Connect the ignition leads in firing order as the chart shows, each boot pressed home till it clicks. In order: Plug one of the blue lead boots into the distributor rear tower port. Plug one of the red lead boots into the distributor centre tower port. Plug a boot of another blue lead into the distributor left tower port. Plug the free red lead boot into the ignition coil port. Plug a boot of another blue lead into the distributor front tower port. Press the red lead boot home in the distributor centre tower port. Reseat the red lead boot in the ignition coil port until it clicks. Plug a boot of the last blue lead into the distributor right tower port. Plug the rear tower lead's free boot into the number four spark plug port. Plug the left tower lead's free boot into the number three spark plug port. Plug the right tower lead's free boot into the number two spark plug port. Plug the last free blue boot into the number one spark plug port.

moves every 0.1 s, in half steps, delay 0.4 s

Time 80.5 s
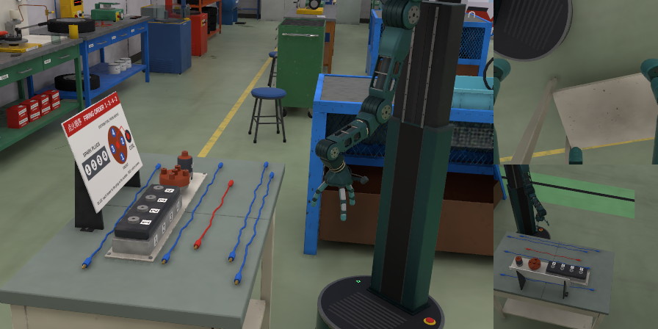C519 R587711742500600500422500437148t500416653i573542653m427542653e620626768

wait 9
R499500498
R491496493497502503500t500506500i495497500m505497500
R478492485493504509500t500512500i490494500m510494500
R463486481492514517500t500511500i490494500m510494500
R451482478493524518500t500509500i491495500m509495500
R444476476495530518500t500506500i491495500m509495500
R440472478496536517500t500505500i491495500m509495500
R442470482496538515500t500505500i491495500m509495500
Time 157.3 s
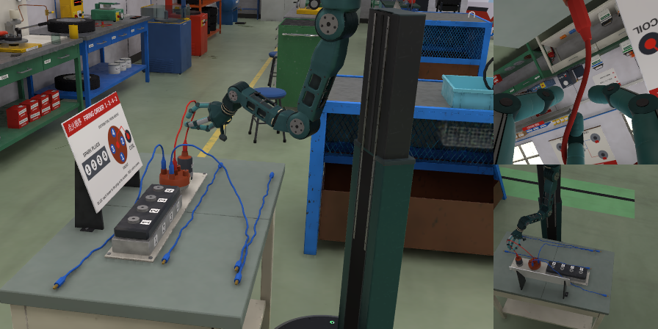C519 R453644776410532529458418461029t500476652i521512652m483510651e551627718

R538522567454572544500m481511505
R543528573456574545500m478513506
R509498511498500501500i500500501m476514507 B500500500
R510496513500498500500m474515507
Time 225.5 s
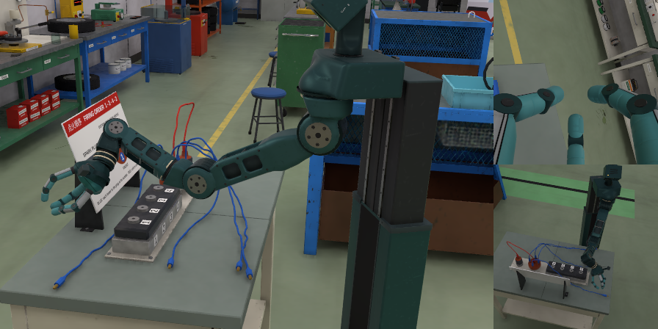C519 R383651594423554467443464574031t500476653i521512653m479512652e477638608

R502540499e500542500
R502534499e500538500
R500528500e498534501
R500520500e498524501
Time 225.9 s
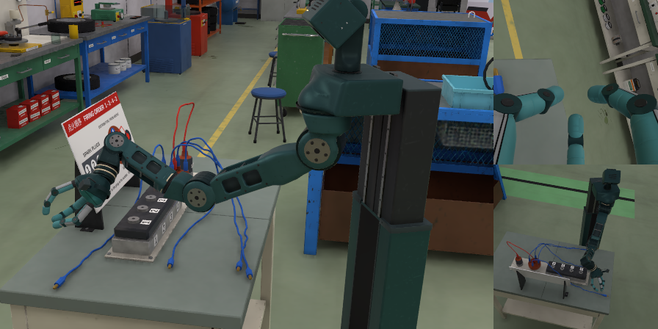C519 R383661594423554467443464574031t500476653i521512653m479512652e477647608

R500512500e498512501
hold
hold
hold
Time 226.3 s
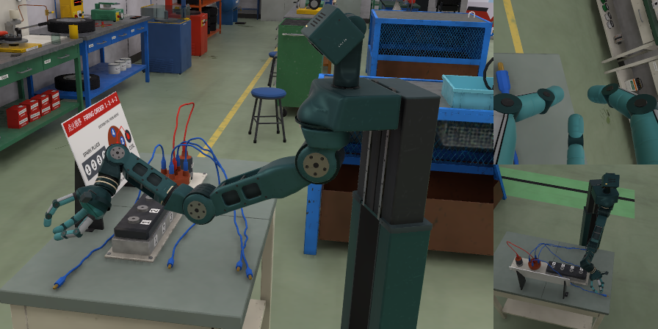C519 R383668594423555467443464574031t500476653i521512653m479512652e477655608

hold
R500496500
R500484500e500484500
R500468500e500466500
R500458500e500458500
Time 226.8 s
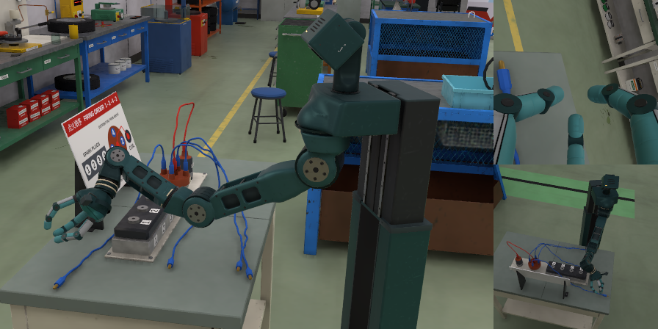C519 R383668594423555467443464574031t500476653i521512653m479512652e477655608

R502462499e500462500
R500474500e500472500
hold
R500500500
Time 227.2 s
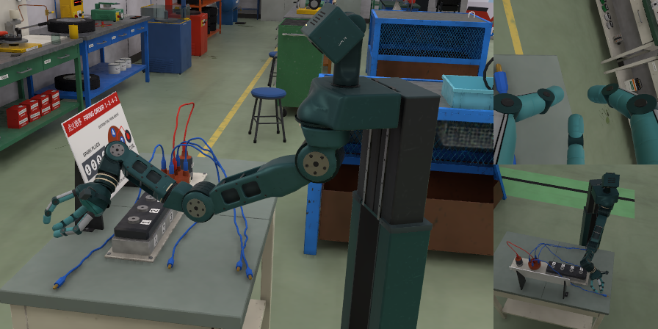C519 R383662594423554467443464574031t500476653i521512653m479512652e476649608

hold
hold
R500484500
R499470498497502497500
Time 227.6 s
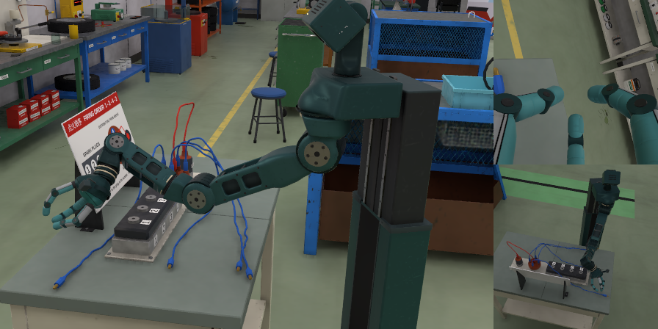C519 R383659594423555467443464574031t500476653i521512653m479512652e476645608

R501468493486510487500
R503478486473520473500
R503504477461530460500
R503532472451536452500
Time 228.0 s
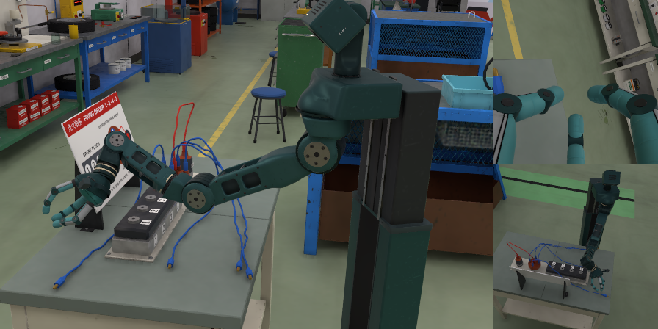C519 R383656594423555467444465575031t500476653i521512653m479512652e476644609

R506548469449538448500
R508552468448538446500
R509554466448538446500
R510554467448536446500
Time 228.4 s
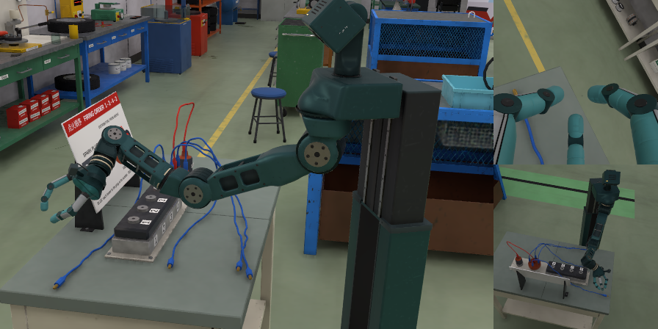C519 R384655590431564466453496588031t500476653i521512653m479512652e474641608

R509548470450536445500
R509548474453536446500
R509556481459532457500
R507562486470524467500
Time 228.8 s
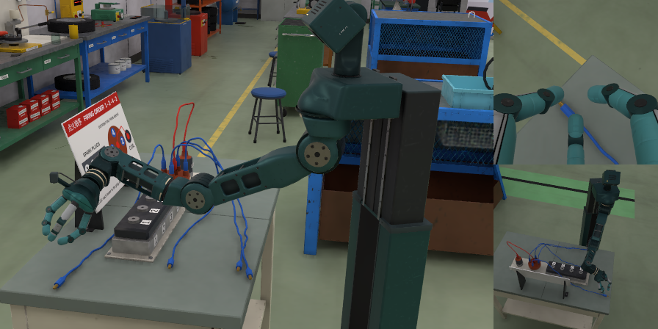C519 R386668582451574454494550587031t500476653i521512653m479512652e476646606

R504554494483514481500
R501538497
R500522500
R500506500
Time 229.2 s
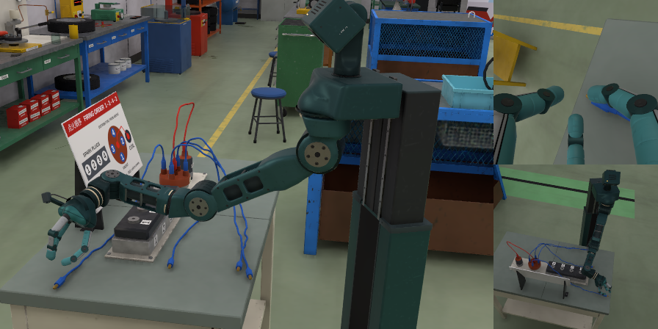C519 R388679577464573442530568567031t500476653i521512653m479512652e478649606

hold
hold
R499502503504502498500
R497504503508504494500
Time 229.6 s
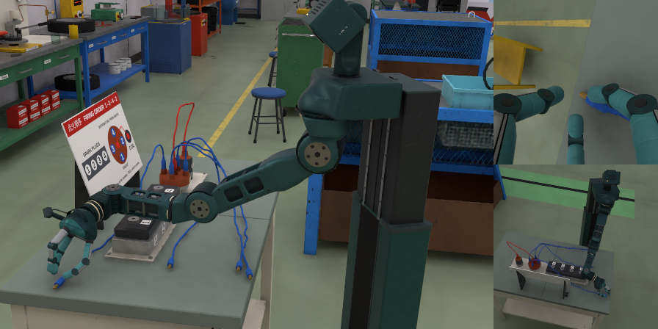C519 R389686576465572440536569562031t500476653i521512653m479512652e478650605

R496508502514508492500
R497512503519510489500
R497518503519510488500
R496522502518508490500
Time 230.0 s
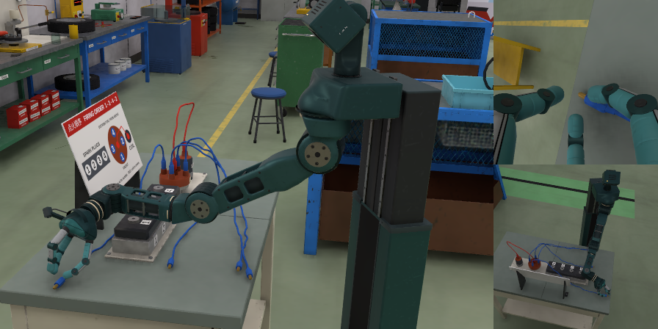C519 R388686577465573442538568563031t500476653i521512653m479512652e479650605

R498524501
R500522500504502498500t500503500i497498500m502499500
R500514500t500505500i495497500m507496500
R500508500t500505500i495497500m508495500
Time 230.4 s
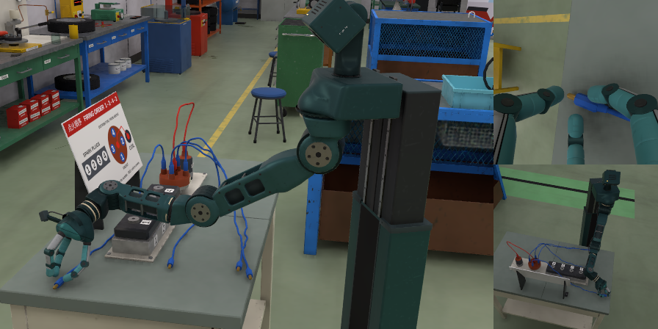C519 R388690578469584455548554569031t500476653i521512653m479512652e479652602

R502508499t500505500i495497500m504498500
R501508497t500505500i500500499m499501500
R501510497t500502499i496498498m504498498
Rt500507496i488493494m513493494
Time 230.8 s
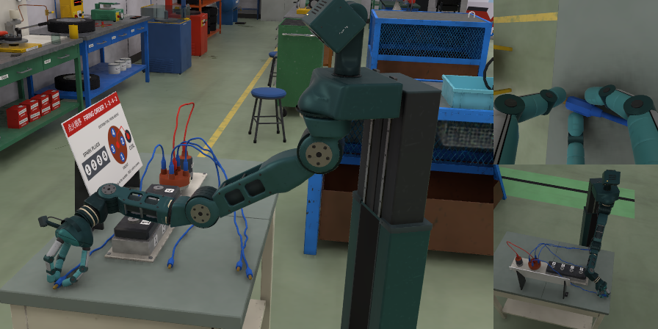C519 R388693578469585457549553569021t500481653i516510653m484509653e479652602

R502510499t500514492i479488488m521488488
R499510498t500520488i472484480m529483480
Ri471483479m529483478
R500508500t500515491
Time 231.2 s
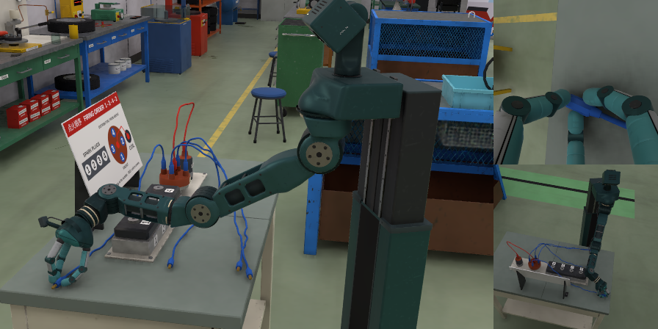C519 R388693578469585457549553569017t500484652i516509652m485509652e479652601

R500506500i472484480m529484479
hold
R500504500
R500500500
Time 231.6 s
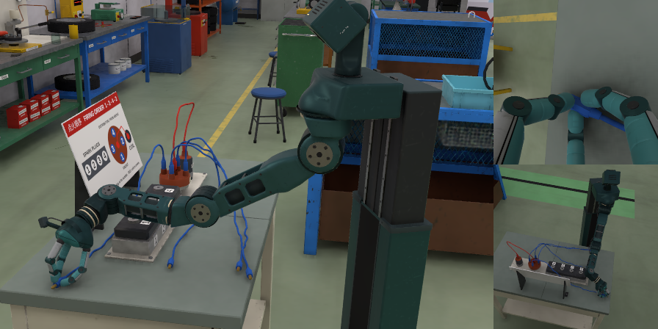C519 R388694578469585457549553569011t500489649i513508651m486508651e479652602

R500488500
R502472499
R518452501498496501500t500514492i472485480m529484479
R542444506498492501500
R577458512497488499500i472485480m529484479
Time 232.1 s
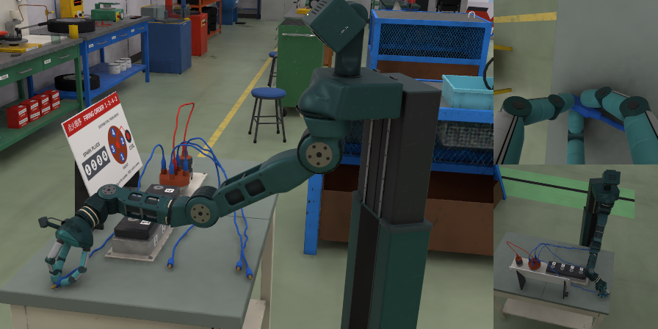C519 R388693578469585457549553569011t500489649i513508651m486508651e479652602

R604478514497486499500i472486480m529484479
R610490513499486498500t500513493i472486480m529484479
R599490512501488497500i472486480m529485479
R566486506502492499500t500512493i472486480m529485479
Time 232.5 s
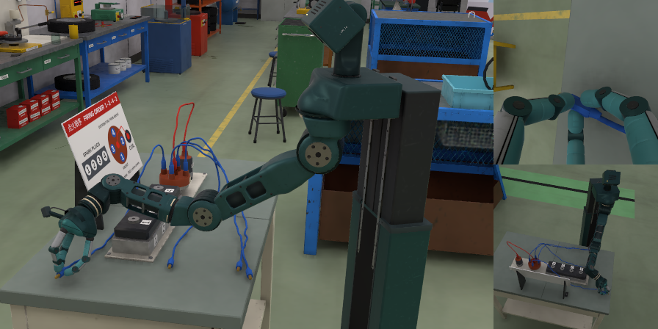C519 R394683579470584455546554571011t500489649i513508651m486508651e484659603

R534484503i473487481m529485480
R513488501t500511493i473487481m528485480
Rt500511494i473487482m528486481
Ri473488482m528486480
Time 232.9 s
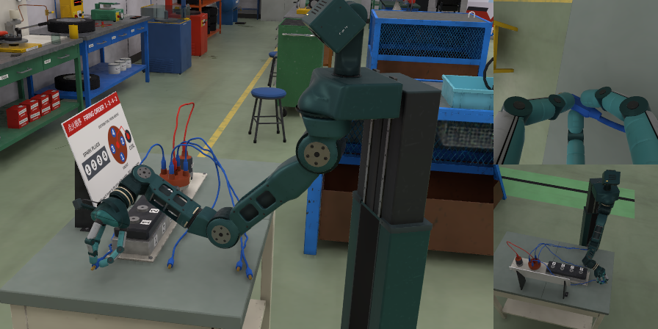C519 R414681581474584453540554574011t500489650i513508651m486508651e494668604

Ri473488482m528486480
Rt500510494i473488482m528486480
R500494500i473488482m528486480e498492501
R500482500i473488482m528486481e498480501
